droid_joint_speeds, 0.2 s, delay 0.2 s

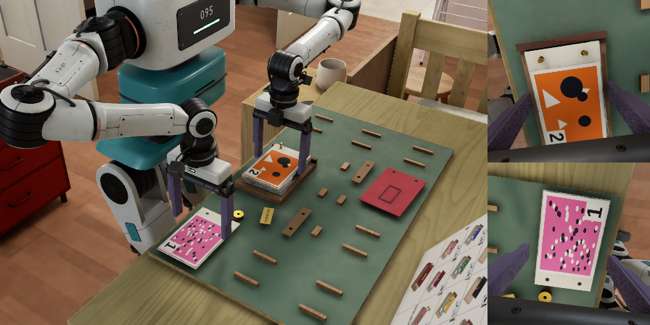R joints 98 70 -114 132 -99 76 -28, 325 -279 60, 0 0 -100, -100 1 0, 119. L joints 84 17 -97 110 -98 84 3, 353 15 59, 0 0 -100, 100 -1 0, 114. Torso joints 381. Base. Camera 863 -970 844, -43 69 -58, 84 54 1

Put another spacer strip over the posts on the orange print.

[0.03, 0.01, 0.02, 0.01, 0.03, 0.03, -0.01, 0.07, 0.17, 0.00, -0.03, 0.03, 0.16, -0.03, 0.02, 0.09, -0.012, 0.000, 0.000, 0.00]
